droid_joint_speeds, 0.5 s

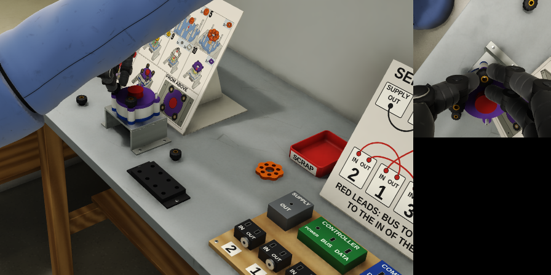R joints 121 22 -105 122 -72 22 159, 588 10 134, 0 0 -100, 85 52 1, 7, tips 0 -15 176, 15 15 178, -15 15 178. Torso joints 546. Camera -159 -977 832, 60 57 -56, 71 -70 5

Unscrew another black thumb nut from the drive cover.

[0.08, -0.01, -0.10, 0.00, 0.11, 0.03, -1.80, 1.00, 0.000, 0.002, 0.001, 0.000, -0.002, 0.000, 0.000, 0.000, 0.000, -0.002]
